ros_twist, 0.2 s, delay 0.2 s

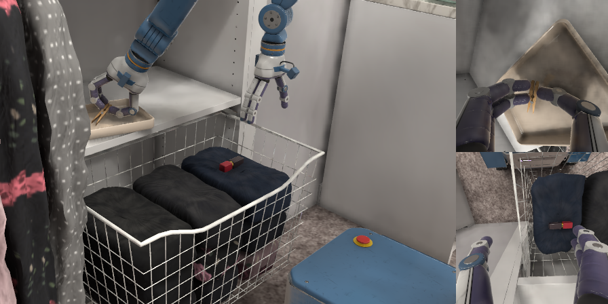R 522 -36 391, 0 0 -100, 0 100 0, 126, tips 0 -75 146, 12 74 147, -12 74 147. L 738 298 408, 51 22 -83, -67 -50 -55, 8, tips 0 15 130, 12 -10 131, -12 -10 131. Camera -292 1040 915, 59 -68 -44, -73 -68 6

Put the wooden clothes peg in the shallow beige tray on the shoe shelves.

right_twist: {linear: {x: 0.000, y: 0.000, z: 0.000}, angular: {x: 0.00, y: 0.00, z: 0.00}}
right_gripper: {position: 0.126}
right_thumb: {thumb_x: 0.000, thumb_y: 0.000, thumb_z: 0.000}
right_index: {index_x: 0.000, index_y: 0.000, index_z: 0.000}
right_middle: {middle_x: 0.000, middle_y: 0.000, middle_z: 0.000}
left_twist: {linear: {x: 0.000, y: 0.000, z: 0.000}, angular: {x: 0.00, y: 0.00, z: 0.00}}
left_gripper: {position: 0.000}
left_thumb: {thumb_x: 0.000, thumb_y: 0.000, thumb_z: 0.000}
left_index: {index_x: 0.000, index_y: 0.000, index_z: 0.000}
left_middle: {middle_x: 0.000, middle_y: 0.000, middle_z: 0.000}
